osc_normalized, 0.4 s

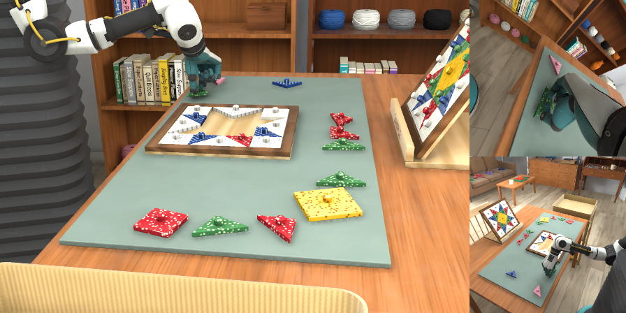R 474 -148 20, 0 0 -100, 50 87 0, 2, tips 18 33 106, 18 58 107, 6 43 71, -10 40 63, -21 39 57. Base. Camera 332 -1500 414, 15 91 -39, 98 -18 -3

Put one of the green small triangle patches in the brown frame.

[0.022, -0.133, 0.177, 0.001, -0.001, -0.060, 1.00, 0.000, 0.000, 0.000, 0.000, 0.000, 0.000, 0.000, 0.000, -0.018, 0.001, 0.002, -0.017, -0.002, 0.000, -0.013, 0.000, 0.000, 0.000]
